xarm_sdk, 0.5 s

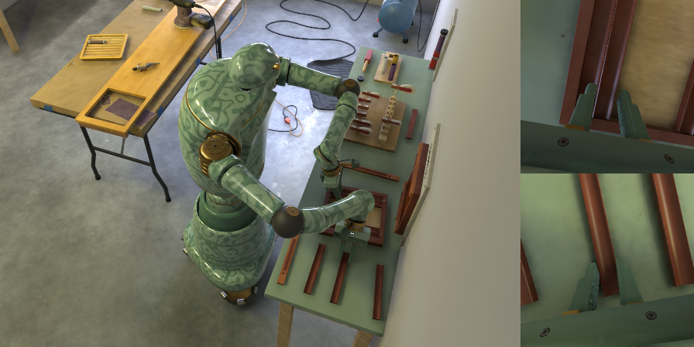R 550 -273 23, 0 -47 -88, -100 0 -1, 22. L 469 -23 36, 33 3 -94, 9 -100 0, 28. Camera 534 -1089 1361, -21 61 -76, 94 33 0
right.set_servo_cartesian([550.0, -272.9, 23.1, -179.6, -27.9, -90.4])
right.set_gripper_position(174)
left.set_servo_cartesian([468.6, -22.6, 36.0, -179.8, -19.1, 4.9])
left.set_gripper_position(214)

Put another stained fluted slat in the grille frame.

right.set_servo_cartesian([541.2, -257.1, 78.1, -180.0, -27.1, -81.3])
right.set_gripper_position(98)
left.set_servo_cartesian([484.2, 14.4, 109.0, -179.6, -20.6, 11.1])
left.set_gripper_position(291)
